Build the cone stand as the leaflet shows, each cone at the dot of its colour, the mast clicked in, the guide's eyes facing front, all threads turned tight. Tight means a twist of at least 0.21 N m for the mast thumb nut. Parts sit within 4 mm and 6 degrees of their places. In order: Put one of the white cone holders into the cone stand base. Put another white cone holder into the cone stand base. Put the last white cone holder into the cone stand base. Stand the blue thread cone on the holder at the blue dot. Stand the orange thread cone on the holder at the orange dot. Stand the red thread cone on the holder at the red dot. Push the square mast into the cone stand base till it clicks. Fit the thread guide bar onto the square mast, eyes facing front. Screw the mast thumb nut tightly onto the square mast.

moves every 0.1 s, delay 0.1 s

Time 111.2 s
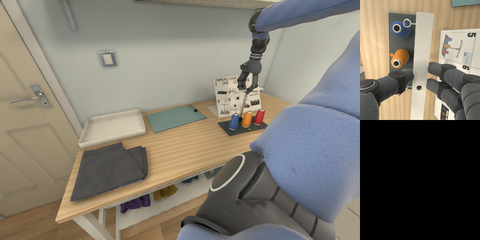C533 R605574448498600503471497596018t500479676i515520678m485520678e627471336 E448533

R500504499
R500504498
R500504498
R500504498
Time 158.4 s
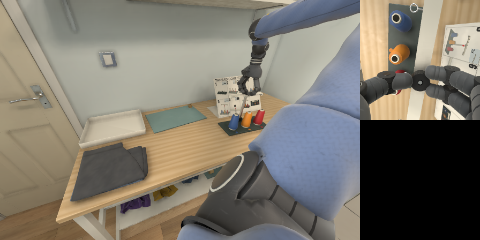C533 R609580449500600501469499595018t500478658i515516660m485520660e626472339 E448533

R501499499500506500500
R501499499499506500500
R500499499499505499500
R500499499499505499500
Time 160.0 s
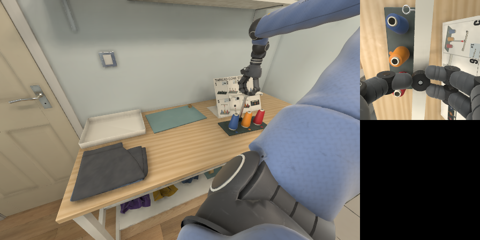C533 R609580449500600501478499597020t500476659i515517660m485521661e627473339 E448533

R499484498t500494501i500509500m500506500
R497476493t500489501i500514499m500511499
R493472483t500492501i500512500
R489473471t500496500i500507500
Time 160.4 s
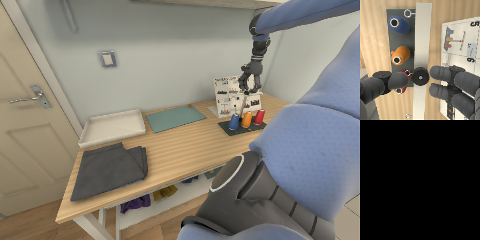C534 R608573447500600501478499598038t500468660i515528660m485529660e625469334 E448533

R484476460t500500499m500502500
R481480453e507489468
R480484451
R480486454
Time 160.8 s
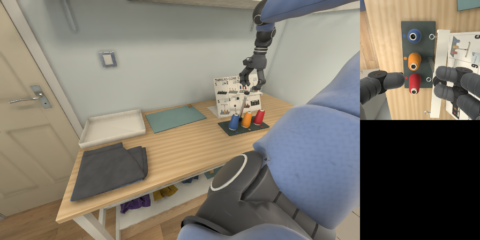C533 R601564430501600501478499598044t500466659i515532660m485533660e629463318 E448533

R485490465
R490494476
R495497489
hold
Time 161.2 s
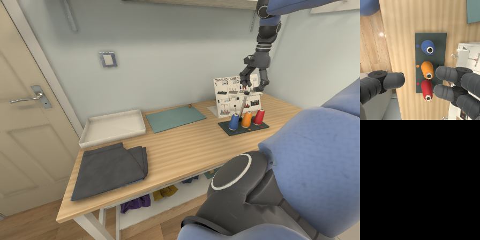C533 R596560417500600501478499598044t500466659i515532660m485533660e631463311 E448533

hold
R499499499499500500500
hold
hold
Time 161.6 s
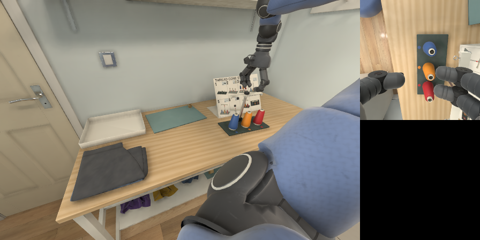C533 R596560417500600500478500598044t500466659i515532660m485533660e631462311 E448533

hold
hold
hold
hold
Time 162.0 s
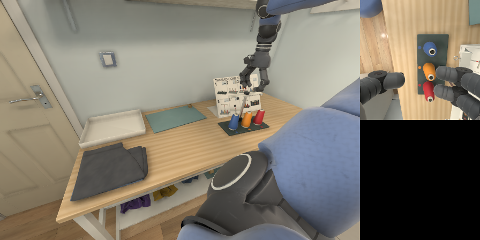C533 R596560417500600500478500598044t500466659i515532660m485533660e631462311 E448533

hold
hold
hold
hold
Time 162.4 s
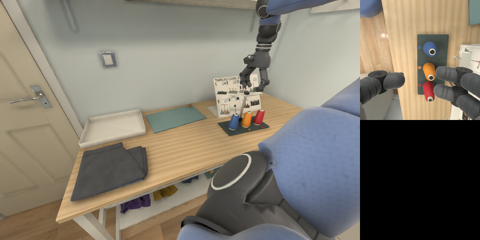C533 R596560417500600500478500598044t500466659i515532660m485533660e631462311 E448533

done
